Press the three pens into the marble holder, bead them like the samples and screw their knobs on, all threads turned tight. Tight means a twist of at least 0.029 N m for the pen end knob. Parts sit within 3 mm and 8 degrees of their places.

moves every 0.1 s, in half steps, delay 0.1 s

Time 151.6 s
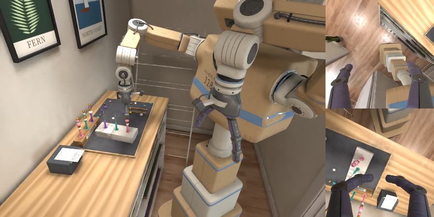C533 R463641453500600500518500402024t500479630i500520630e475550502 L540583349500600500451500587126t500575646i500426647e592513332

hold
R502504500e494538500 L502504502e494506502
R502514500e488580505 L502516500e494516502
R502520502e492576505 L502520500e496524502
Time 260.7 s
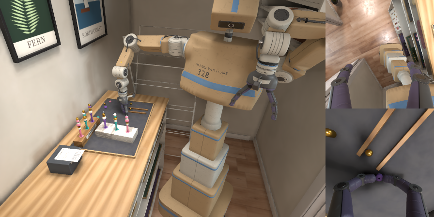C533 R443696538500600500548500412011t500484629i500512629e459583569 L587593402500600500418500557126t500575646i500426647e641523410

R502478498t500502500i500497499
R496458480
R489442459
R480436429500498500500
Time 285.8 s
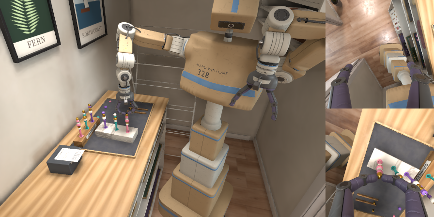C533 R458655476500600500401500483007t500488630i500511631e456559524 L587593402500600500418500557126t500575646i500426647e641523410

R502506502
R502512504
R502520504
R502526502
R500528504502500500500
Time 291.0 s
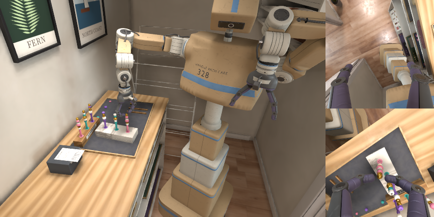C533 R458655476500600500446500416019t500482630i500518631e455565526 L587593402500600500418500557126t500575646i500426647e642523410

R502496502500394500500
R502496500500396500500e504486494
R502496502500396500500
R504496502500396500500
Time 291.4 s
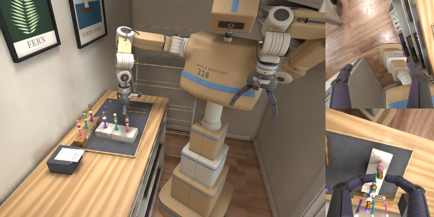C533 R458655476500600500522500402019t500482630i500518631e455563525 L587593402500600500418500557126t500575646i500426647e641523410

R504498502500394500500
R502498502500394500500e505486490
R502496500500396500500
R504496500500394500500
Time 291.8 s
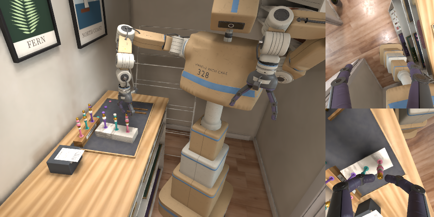C533 R458655476500600500586500448019t500482630i500518631e456561524 L587593402500600500418500557126t500575646i500426647e641523410

R502498502500396500500
R502498502500394500500
R502496502500394502500
R502496502500396502500e498506500
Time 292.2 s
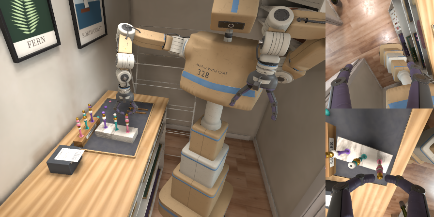C533 R458655476500600500597500525019t500482630i500518631e457559524 L587593402500600500418500557126t500575646i500426647e641523410

R502496502500396500500
R502498502500394500500
R502498500500394500500e500504496
R504496502500396500500
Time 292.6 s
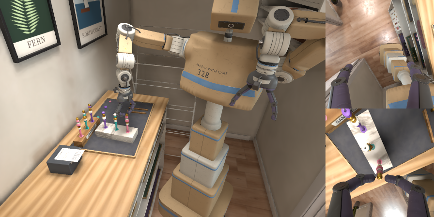C533 R458655476500600500550500586019t500482630i500518631e456560524 L587593402500600500418500557126t500575646i500426647e641523410

R502498502500394500500
R502498502500394500500
R502496502500394500500e500506496
R504496502500394500500
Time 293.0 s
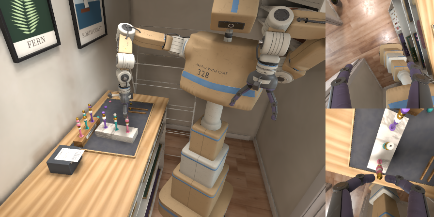C533 R458655476500600500473500596019t500482630i500518631e456560524 L587593402500600500418500557126t500575646i500426647e641523410

R502498502498394500500
R502498502498396500500e500506498
R502496502500396500500
R502496500500396500500
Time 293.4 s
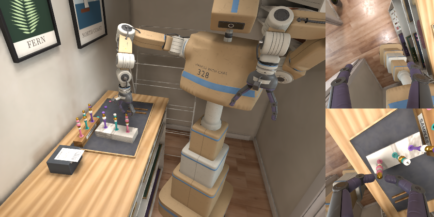C533 R458655476500600500412500548019t500482630i500518631e456560524 L587593402500600500418500557126t500575646i500426647e641523410

R502496500500396500500
R502498502500402500500
R502498502500436500500
hold
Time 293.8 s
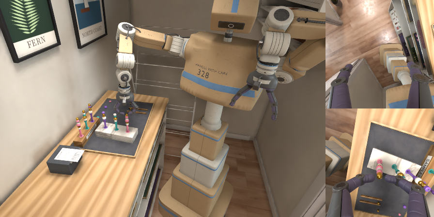C533 R458655476500600500401500484019t500482630i500518631e457559524 L587593402500600500418500557126t500575646i500426647e641523410

hold
hold
Rt500506500i500494500
hold
Ri500494500
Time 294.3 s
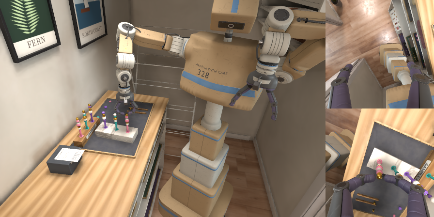C533 R458655476500600500401500483011t500486630i500514631e457559524 L587593402500600500418500557126t500575646i500426647e641523410

Rt500503500i500494499
Rt500498500i500494500
Rt500501498i500494497
Rt500504497i500494496
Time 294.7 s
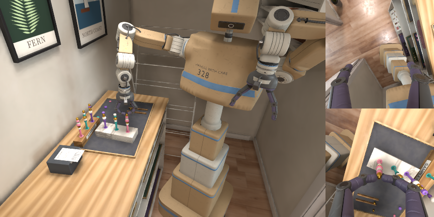C533 R458655476500600500401500484007t500486630i500510631e457559524 L587593402500600500418500557126t500575646i500426647e641523410

hold
Rt500506498i500495497
R504496502i500493497
Rt500506497i500492496
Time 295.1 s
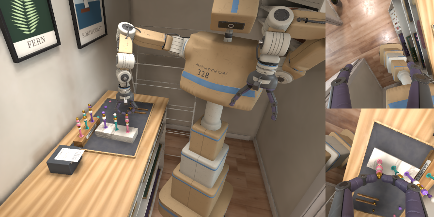C533 R458655476500600500401500484007t500487630i500511631e457559524 L587593402500600500418500557126t500575646i500426647e641523410

R502500502i500491495
R502504502t500506496i500490494
R502510502
R502518502t500507496i500488494
R502522504
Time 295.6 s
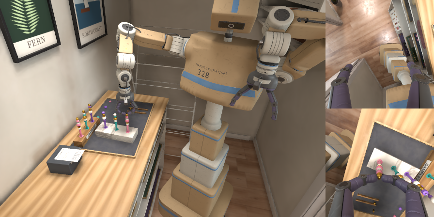C533 R458656476500600500401500484007t500487629i500511630e457559523 L588593402500600500418500557126t500575646i500426647e641523410

R502524504t500508497i500486494
hold
R500514504t500509498i500484495
R500502504
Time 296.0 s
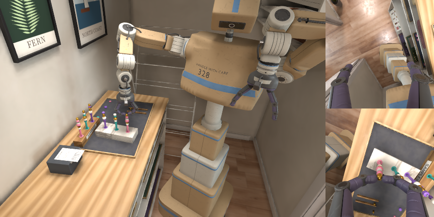C533 R458656476500600500401500484008t500487627i500512628e457559523 L588593401500600500418500557126t500575646i500426647e641523410

R502496504500524500500t500510497i500483493
R502498504500566500500t500511495i500482491
R504500504500594500500
R504500504500604500500t500512493i500481489e498510498
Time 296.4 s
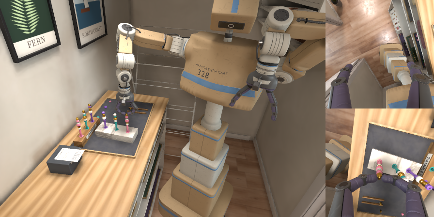C533 R458655476500600500401500516007t500487630i500511630e456561524 L587593401500600500418500557126t500575646i500426647e641523410

R504502502500604500500i500480488
R502502502500606500500
R502500502500608500500t500513492i500479487
R502500502500608500500t500514491i500478486
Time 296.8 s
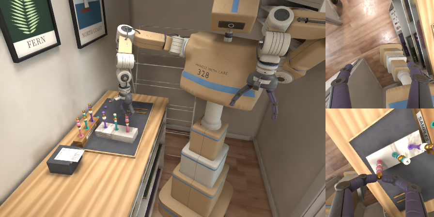C533 R458655476500600500442500581007t500487630i500511631e455563525 L587593402500600500418500557126t500575646i500426647e641523410

R502502502500606500500e500506496
R502502502500604500500t500515490i500477484
R502502502500606500500
R502500502500606500500i500476483
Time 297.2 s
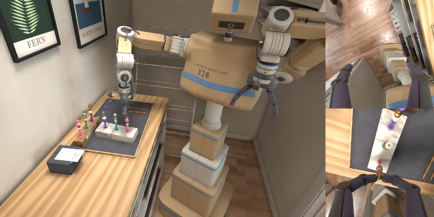C533 R458655476500600500516500599007t500487630i500511631e455565525 L588593402500600500418500557126t500575646i500426647e641523410

R502500502500608500500t500516489i500475482e502500494
R502502502500608500500
R502500502500608500500t500517488i500474481
R502500502500608500500e501504492
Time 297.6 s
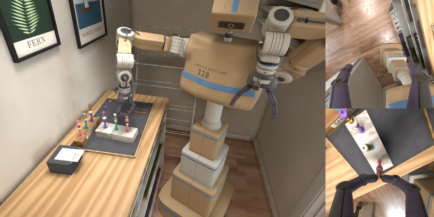C533 R458655476500600500576501565007t500487630i500511631e455565525 L587593401500600500418500557126t500575646i500426647e641523410

R502500502500604500500t500518487i500473479e503494490
R502500502500604498500
R502500502500606498500i500472478e500504498
R500500502500606500500e503494492
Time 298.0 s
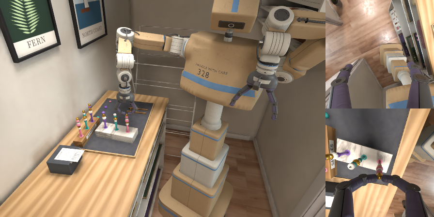C533 R458655476500600500598500480007t500487630i500511631e455565525 L587593401500600500418500557126t500575646i500426647e641523410

R502500502500606500500t500519486i500471477
R502500502500606500500
R502500502500604500500t500520485i500470475e500504496
R502500502500606500500e502494494
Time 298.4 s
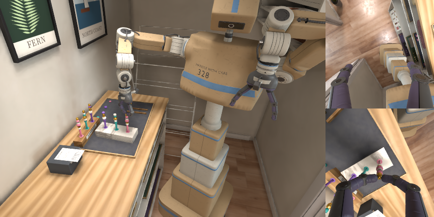C533 R458655476500600500555500416007t500487630i500511631e455565525 L587593401500600500418500557126t500575646i500426647e641523410

R502500502500606500500t500521484i500469474
R502500504500606500500
R502500504500606500500t500522483i500468472e502498496
R502500502500606500500
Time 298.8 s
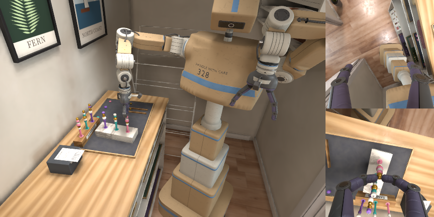C533 R458655476500600500478500402007t500488630i500511631e455565525 L587593401500600500418500557126t500575646i500426647e641523410

R502500502500606500500t500522482i500467470e500502498
R502500504498606500500
R502500502498582500500
R502500502500538500500
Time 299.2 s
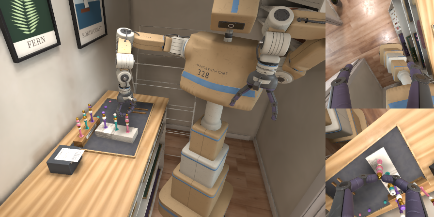C533 R458655476500600500416500446007t500488630i500511631e455566526 L587593401500600500418500557126t500575646i500426647e641523410

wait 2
R502498502500500500500t500518487i500472479
R502496502t500507496i500489494
Rt500499500i500501500
Rt500497500i500503500
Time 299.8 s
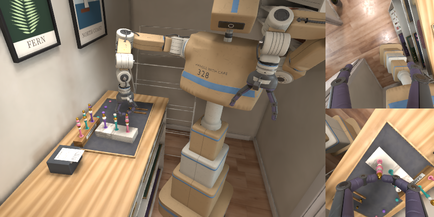C533 R458655476500600500411500454007t500487630i500511631e455566525 L587593401500600500418500557126t500575646i500426647e641523410

Rt500495500i500506500
R504498502500492500500t500494500i500507500
R504498502500456500500t500497500i500505500
R502496502500416500500i500502500e503488492
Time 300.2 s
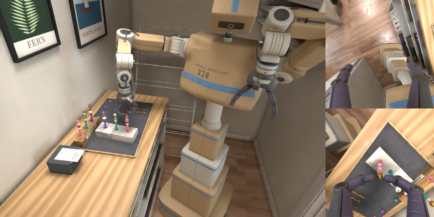C533 R458655476500600500418500442019t500482630i500517631e455566525 L587593402500600500418500557126t500575646i500426647e641523410

R502496500500398500500
R502496500498394500500
R502498502500394500500
R502496502500396500500e505486490
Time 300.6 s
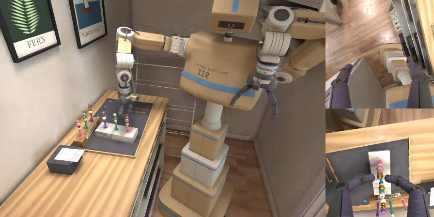C533 R458655476500600500483500401020t500482630i500518631e455564525 L587593402500600500418500557126t500575646i500426647e641523410

R502496502500394500500
R504496502500394500500
R504498502500396500500
R502498502500394500500e505484492
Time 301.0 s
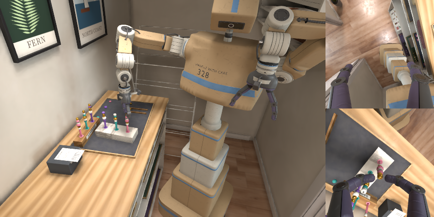C533 R458655476500600500559500419019t500482630i500518631e456561524 L587593402500600500418500557126t500575646i500426647e641523410

R502496500498396500500e504492494
R502496500498394500500
R502498502500396500500
R502498502500394502500
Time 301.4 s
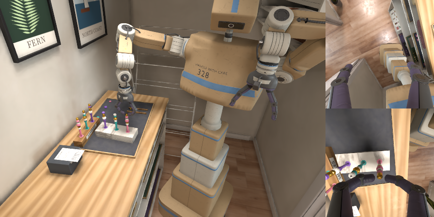C533 R458655476500600500599499485019t500482630i500518631e456560524 L587593402500600500418500557126t500575646i500426647e641523410

R502496502500394502500e498508498
R504496502500396500500
R502498502500394500500
R502498502500396500500e500502498
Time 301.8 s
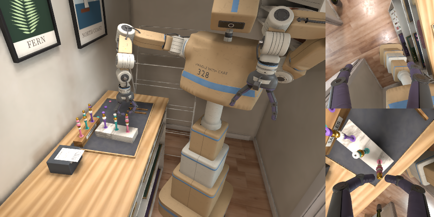C533 R458655476500600500579500561019t500482630i500518631e456560524 L587593402500600500418500557126t500575646i500426647e642523410

R502496502500394500500
R502496502500394500500
R502496500500396500500e500502496
R504498502498394500500
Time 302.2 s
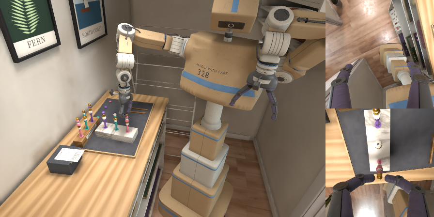C533 R458655476500600500511500599019t500482630i500518631e456560524 L587593402500600500418500557126t500575646i500426647e641523410

R502498502498396500500
R502496502500396502500e502502494
R502496502500396502500
R502498502500396500500
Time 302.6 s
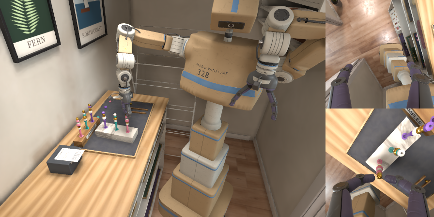C533 R458655476500600500437500578019t500482630i500518631e456560524 L587593402500600500418500557126t500575646i500426647e641523410

R502498500500394500500e500504496
R502496500500394500500
R502496502500396500500
R502496502500402500500
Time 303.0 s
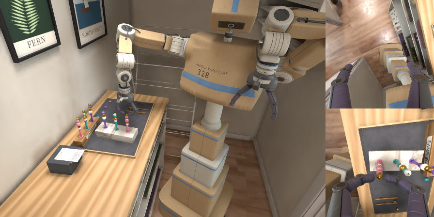C533 R458655476500600500402500519019t500482630i500518631e456560524 L587593402500600500418500557126t500575646i500426647e641523410

R504498502500440500500
hold
hold
hold
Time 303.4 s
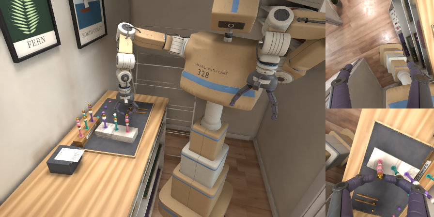C533 R458655476500600500402500482019t500482630i500518631e456559524 L587593402500600500418500557126t500575646i500426647e641523410

R502496502500500500500t500506500i500495500
hold
Ri500495500
Rt500503500i500494500
Rt500503500i500494500
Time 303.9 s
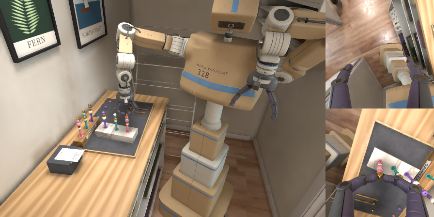C533 R458655476500600500402500482008t500488630i500512631e456559524 L587593402500600500418500557126t500575646i500426647e641523410

Rt500499499i500499499
Rt500502497i500495496
Rt500504497i500493496
hold
Rt500505498i500493497
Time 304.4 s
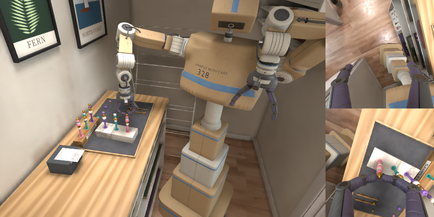C533 R458655476500600500402500482007t500487630i500511631e456559524 L587593402500600500418500557126t500575646i500426647e641523410

Ri500492496
Rt500506497i500491495
hold
R502500500t500507496i500489494
R502504500
R502512502t500508495i500488493
R502518504
